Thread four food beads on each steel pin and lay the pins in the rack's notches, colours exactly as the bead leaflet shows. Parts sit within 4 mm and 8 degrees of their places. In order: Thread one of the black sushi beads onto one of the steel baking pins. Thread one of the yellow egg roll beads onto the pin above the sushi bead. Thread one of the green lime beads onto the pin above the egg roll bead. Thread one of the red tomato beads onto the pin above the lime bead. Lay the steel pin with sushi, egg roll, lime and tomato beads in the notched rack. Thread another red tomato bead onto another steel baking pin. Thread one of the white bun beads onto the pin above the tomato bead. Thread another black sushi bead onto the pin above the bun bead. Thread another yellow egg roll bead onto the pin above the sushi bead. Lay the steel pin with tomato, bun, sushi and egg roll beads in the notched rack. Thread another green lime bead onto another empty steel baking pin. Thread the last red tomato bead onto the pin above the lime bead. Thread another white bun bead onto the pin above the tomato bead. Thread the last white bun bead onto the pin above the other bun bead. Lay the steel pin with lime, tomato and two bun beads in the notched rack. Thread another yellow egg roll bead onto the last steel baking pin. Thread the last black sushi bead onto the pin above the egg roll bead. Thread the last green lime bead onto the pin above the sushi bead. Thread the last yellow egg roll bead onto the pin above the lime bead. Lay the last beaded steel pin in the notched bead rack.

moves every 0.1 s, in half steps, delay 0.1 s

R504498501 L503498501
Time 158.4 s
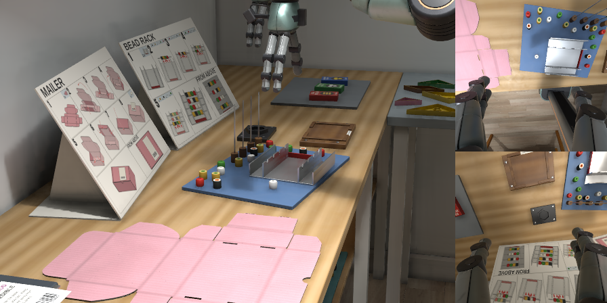C518 R522583741500600500458500409126t500425646i512574647m488574647e600527724 L526581618500600500541500591126t500575645i512426647m488426647e589542573

B500503502
B501510507
B503519514
B505529521
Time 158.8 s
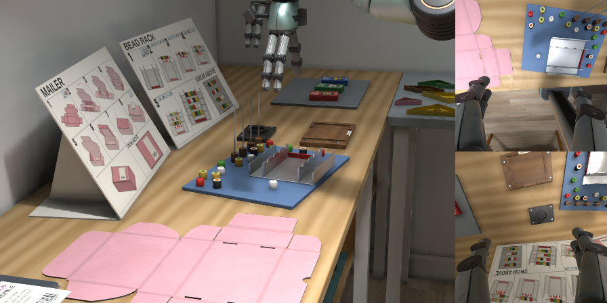C518 R520583738500600500460500408126t500425646i512574647m488574647e599527722 L526581615500600499540500592126t500575645i512426647m488426647e589542571

B506538527
B506546533
B506554539
R502496495 L504498494 B507559542
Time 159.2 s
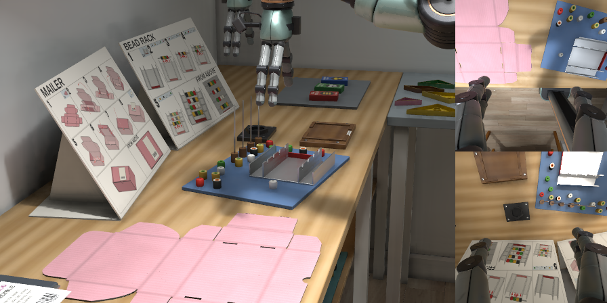C518 R504583710500600500468500405126t500425646i512574647m488574647e586527704 L521581589501600500532500595126t500575645i512426647m488426647e588542553

B508564546
B508567548
B508569549
B508570550
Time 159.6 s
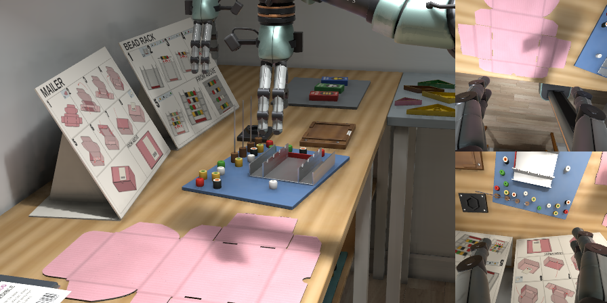C518 R485583664500600500481500402126t500425646i512574647m488574647e567527671 L518581546501600500518500598126t500575645i512426647m488426647e590542521

B507567549
B507563546
B507561544
B507554539
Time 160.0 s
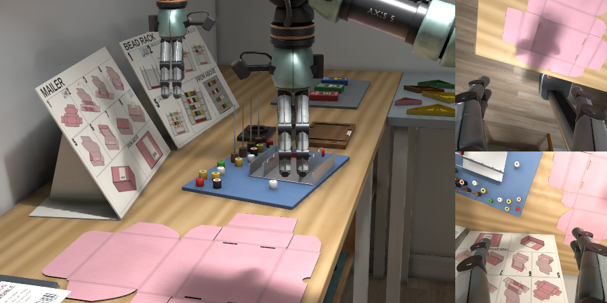C518 R472583614500600500496500400126t500425646i512574647m488574647e552527632 L522582501501600500504500600126t500575645i512426647m488426647e596542487

B506548535
B506541530
B504532524
B503522517
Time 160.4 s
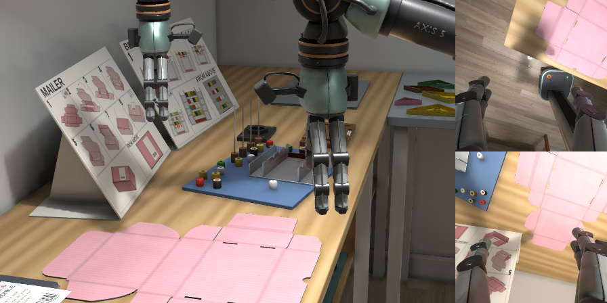C518 R467583578500600501506501400126t500425646i512574647m488574647e545527603 L528582472500600501494499600126t500575645i512426647m488426647e604542464

B502513509
hold
hold
hold
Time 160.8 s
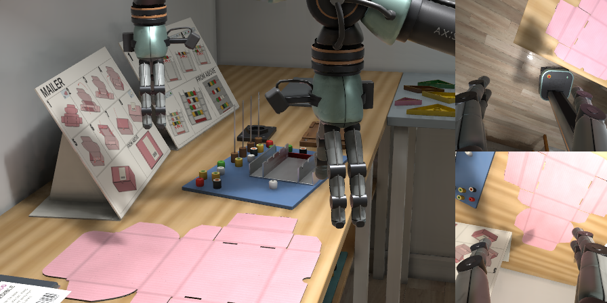C518 R466583570500600500508500400126t500425646i512574647m488574647e543527593 L530581465500600500491500600126t500575645i512426647m488426647e607542457

hold
hold
hold
hold
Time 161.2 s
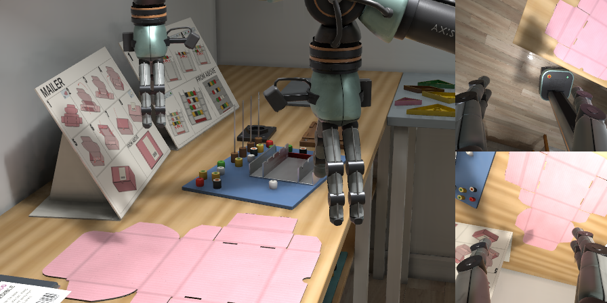C518 R466583571500600500508500400126t500425646i512574647m488574647e543526594 L530581466500600500492500600126t500575645i512426647m488426647e607542457

hold
hold
hold
R502504531497514499500t500507500i500494500m500494500
